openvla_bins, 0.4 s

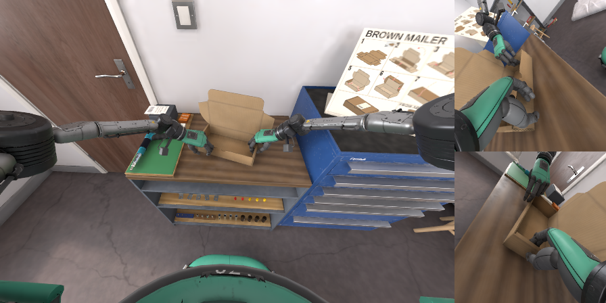R 144 1 698, -4 60 80, -93 -32 19, 4, tips 15 50 121, 23 69 124, 7 69 124, -10 43 56, -22 42 51. L -111 4 699, 12 49 86, -99 4 12, 30, tips 15 -24 125, 23 -69 125, 7 -69 126, -10 -40 66, -21 -40 59. Base. Head 3 45. Camera 1350, 0 -65 -76

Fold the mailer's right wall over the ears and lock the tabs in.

133 123 133 128 131 129 0 128 128 128 128 128 128 128 128 128 128 128 128 128 128 128 133 121 134 127 129 129 79 128 128 128 128 128 128 127 128 128 128 128 128 128 128 128 128 128 128 128 128
